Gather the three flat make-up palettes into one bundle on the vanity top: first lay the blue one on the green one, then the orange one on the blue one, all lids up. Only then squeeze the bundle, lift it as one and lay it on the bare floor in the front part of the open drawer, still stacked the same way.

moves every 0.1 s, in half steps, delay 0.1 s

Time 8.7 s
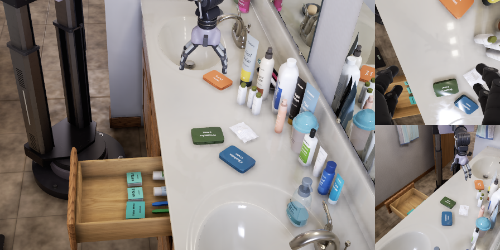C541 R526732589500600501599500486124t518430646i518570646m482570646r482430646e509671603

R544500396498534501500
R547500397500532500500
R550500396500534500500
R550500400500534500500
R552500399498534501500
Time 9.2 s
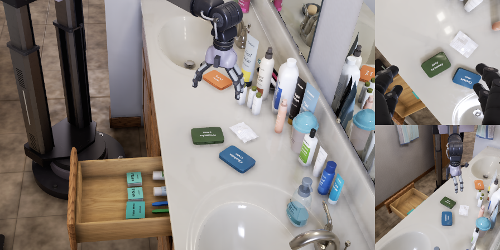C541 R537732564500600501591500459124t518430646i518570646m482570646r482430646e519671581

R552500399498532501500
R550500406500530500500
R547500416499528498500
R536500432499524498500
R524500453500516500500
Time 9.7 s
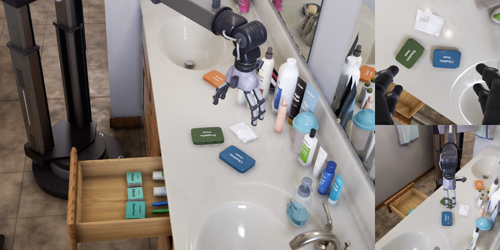C541 R550732538500600500575500434124t518430646i518570646m482570646r482430646e534671556

R513500476
R504500494498502501500
hold
hold
hold
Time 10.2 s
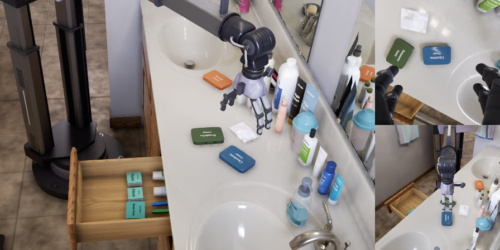C541 R554732532500600500570500429124t518430646i518570646m482570646r482430646e537671550

R500508500e498506501
R500518500e499518498
R500532500e499532498
R500544500e499540498
R500556500e500544500
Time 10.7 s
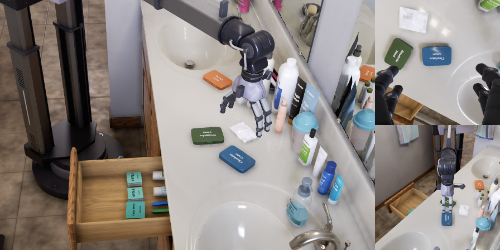C541 R554736532500600500570500429124t518430646i518570646m482570646r482430646e537674551

R500558500e500544500
R500558500e500544500
R500560500e500544500
R500558500e500544500
R500558500e499546498
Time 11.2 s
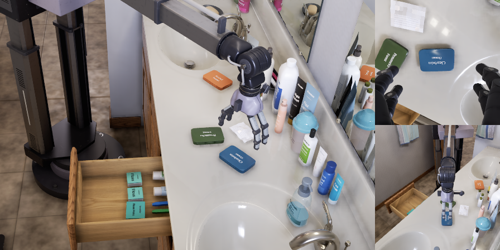C541 R554748532500600500570500429124t518430646i518570646m482570646r482430646e537687551

R500558500e499544498
R500556500e500544500
R500558500e500544500
R500558500e500546500
R500554500e500546500
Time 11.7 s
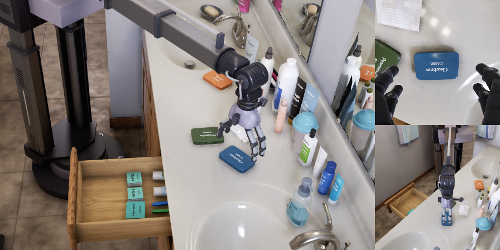C541 R554761532500600500570500429124t518430646i518570646m482570646r482430646e537699551

R500542500e500542500
R500524500e500524500
hold
hold
R500500500
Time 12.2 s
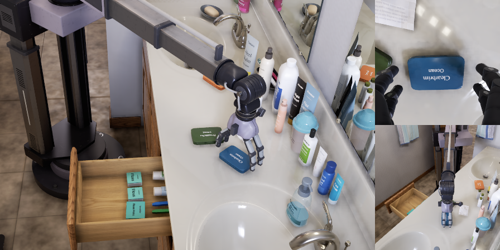C541 R554769532500600500570500429124t518430646i518570646m482570646r482430646e537708551

R500510500e500510500
R500522500e500522500
R500532500e500532500
R502528499e500526500
hold
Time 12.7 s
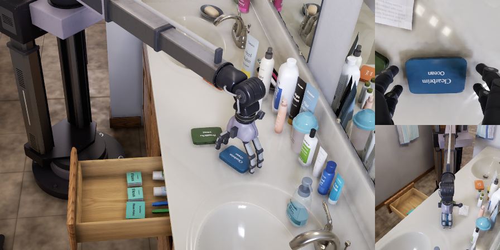C541 R554773532500600500570500429124t518430646i518570646m482570646r482430646e537711551

hold
hold
hold
Rt500501500i500499500m500499500r500501500
Rt500507500i500493500m500493500r500506500
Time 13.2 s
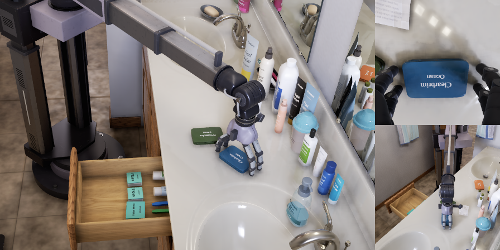C541 R554775532500600500570500429124t518430646i518570646m482570646r482430646e537713550

Rt500513500i500488500m500488500r500512500
Ri500488500m500488500r500512500
Rt500508500i500495500m500495500r500505500
Rt500494500
Rt500498501i500491501m500491501r500509501
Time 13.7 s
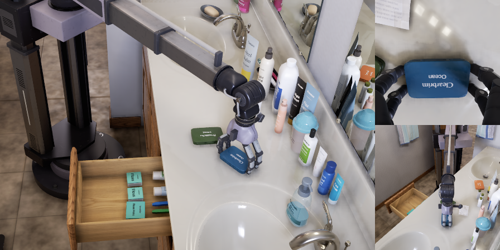C541 R554775532500600500570500429100t518442646i518558647m482558647r482442647e537713550

Rt500505502i500482501m500482501r500518501
Rt500513502i500477501m500477501r500524501
hold
hold
hold
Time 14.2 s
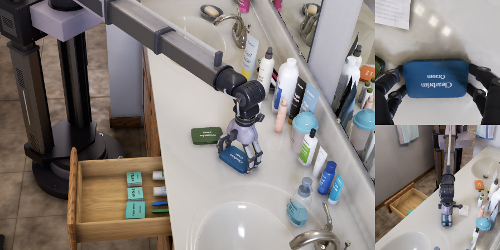C541 R554775532500600500570500429097t518441648i518554647m482554647r482442647e537713550

hold
hold
R500494500
R500480500e498480501
R498466501e498466501
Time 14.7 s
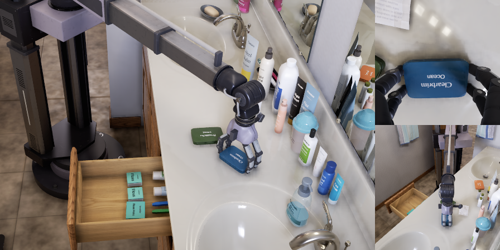C541 R554774532500600500570500429097t518441648i518554647m482554647r482442647e537713550

R498458501e498460501
R500464500e500466500
R502480499
hold
hold
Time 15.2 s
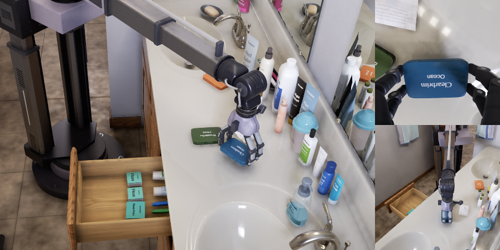C541 R554766532500600500570500429097t518441648i518554647m482554647r482442647e537704550

hold
hold
R494500506500494500500
R488500515500486500500
R479498524500476500500
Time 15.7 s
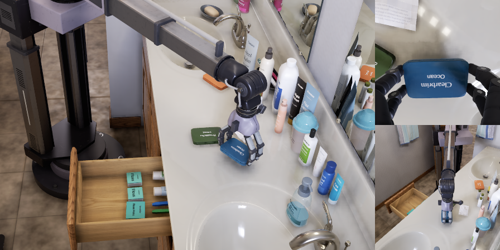C541 R553766532500600500571500430097t518441648i518554647m482554647r482442647e537705551

R474500530500470500500
R470500536500466500500
R469500538500464500500
R467498539500462500500
R467498539500460500500
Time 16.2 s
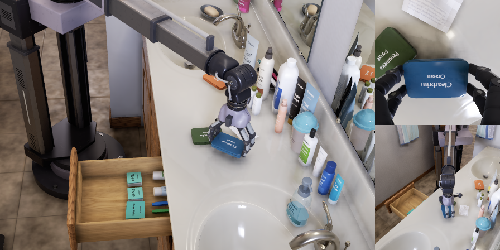C541 R547766540500600500588500452097t518441648i518554647m482554647r482442647e530705559

R467500539502462499500
R467502539502462499500
R466500537500462500500
R468500537501462502500
R470500536501464502500
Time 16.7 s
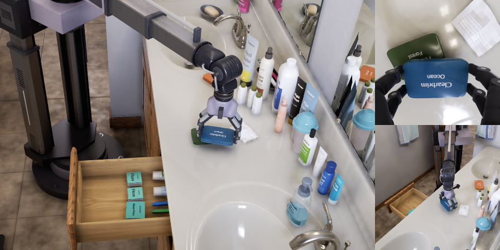C541 R538766551500600500599500486097t518441648i518554647m482554647r482442647e521705569

R473500533500468500500
R478500527500476500500
R485500518500482500500
R493500509
R499500503500498500500
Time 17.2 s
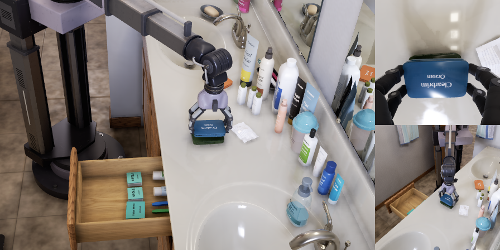C541 R531766559500600500599500513097t518441648i518554647m482554647r482442647e514705577

R500500500
hold
hold
R500508500e500510500
R500522500e500522500
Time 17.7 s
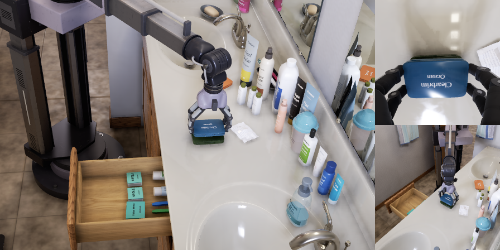C541 R531766559500600500599500514097t518441648i518554647m482554647r482442647e514705577

R500530500e500530500
R500522500e500522500
hold
hold
hold
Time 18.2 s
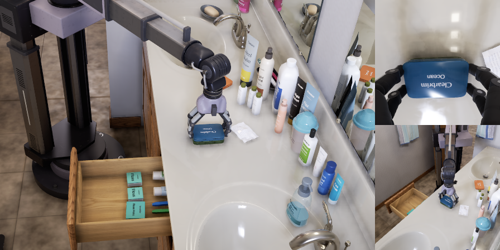C541 R531771559500600500599500514097t518441648i518554647m482554647r482442647e514710577

hold
Rt500505501i500489501m500489501r500514502
Rt500501500i500499500m500499500r500501500
Rt500499500i500501500m500501500r500499500
Rt500498500i500501500m500502500r500499500
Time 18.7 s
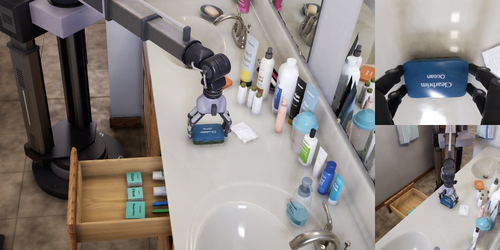C541 R531771559500600500599500513098t518441648i518554647m482555647r482441647e514709577

Rt500498500i500502500m500502500r500498500
Rt500498500i500502500m500502500r500498500
Rt500494499i500509500m500509500r500493500
Rt500491499i500513500m500512500r500491500
Rt500493499r500493500
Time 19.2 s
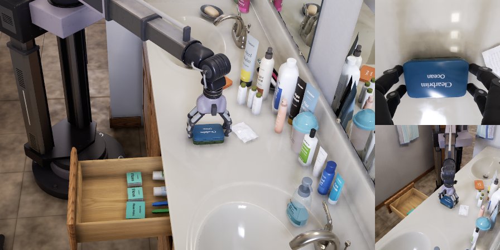C541 R531771559500600500599500513106t518437648i518559647m482559647r482437647e514709577

Ri500506499m500506499
hold
hold
hold
hold
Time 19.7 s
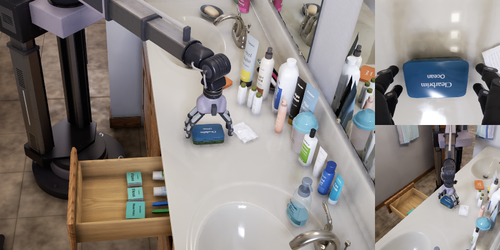C541 R531771559500600500599500513124t518430647i518570647m482570647r482430647e514709577

hold
hold
R500496500
R500486500e500486500
R500472500e500472500
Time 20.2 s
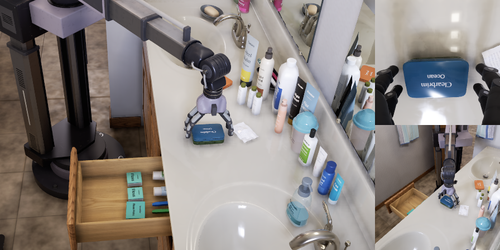C541 R531771559500600500599500513124t518430646i518570647m482570646r482430647e514709577

R500466500e500466500
R500476500e500476500
hold
R500500500
hold
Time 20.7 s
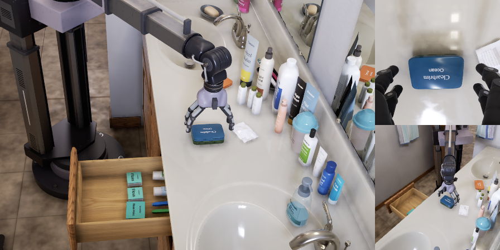C541 R531765559500600500599500513124t518430646i518570647m482570646r482430647e514703577

hold
R498500518500504500500
R496500537500512500500
R492498562500520500500
R489500578500526500500
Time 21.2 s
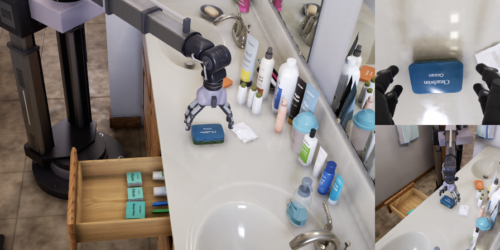C541 R530765563500600500600500510124t518430646i518570647m482570646r482430647e514704581

R489500595500532500500
R489500603500536500500
R490498605500536500500
R492498604500534500500
R498500603502534499500
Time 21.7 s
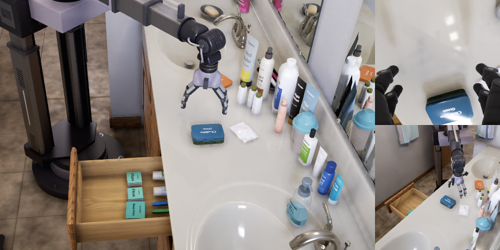C541 R528765587500600500598500480124t518430646i518570647m482570646r482430647e509703604

R502502603502536499500
R512500602500536500500
R523500602500534500500
R534500598502534499500
R541500594502534499500
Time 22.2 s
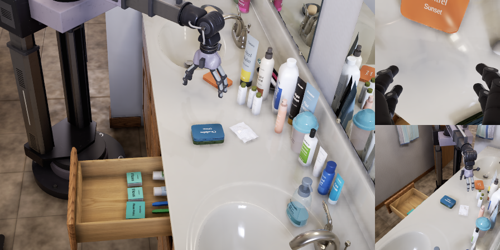C541 R530765615500600499587500450124t518430646i518570647m482570646r482430647e509703630

R544500584500532500500
R542500578500530500500
R534500562502524499500
R525500542502516499500
R514500521502508499500
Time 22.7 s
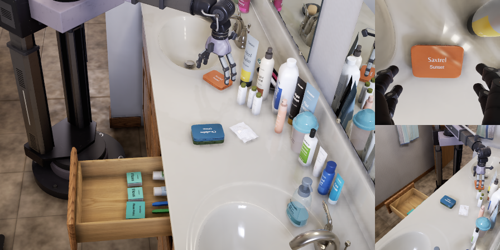C541 R540765637500600499570500428124t518430646i518570647m482570646r482430647e518703648

hold
hold
R499500498500500500500
hold
R500510500e498510501
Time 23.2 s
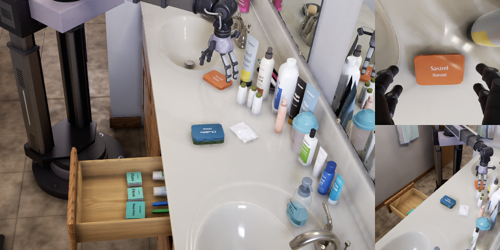C541 R542765639500600500567500426124t518430646i518570647m482570646r482430647e520703650

R500528500e498528501
R500542500e498542501
R500544500e498544501
R500536500e498536501
R500520500e498520501
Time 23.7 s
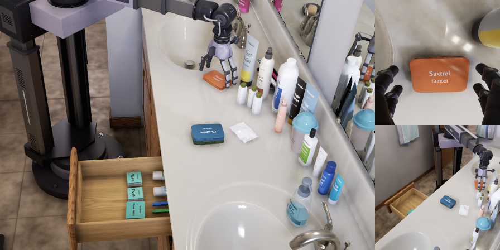C541 R542772639500600500567500426124t518430646i518570647m482570646r482430647e520711650

hold
hold
hold
hold
Rt500506500i500495500m500495500r500504500
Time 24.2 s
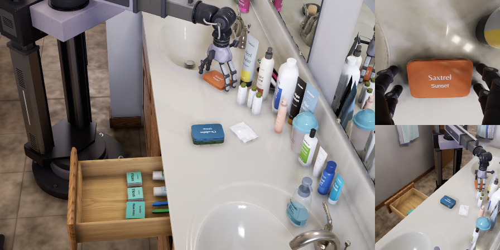C541 R542775639500600500567500426124t518430646i518570647m482570646r482430647e520713650

Rt500511500i500490500m500490500r500510500
Rt500512500i500488500m500488500r500512500
Rt500509500i500490500m500490500r500511500
Rt500505500i500495500m500495500r500504500
Rt500498501
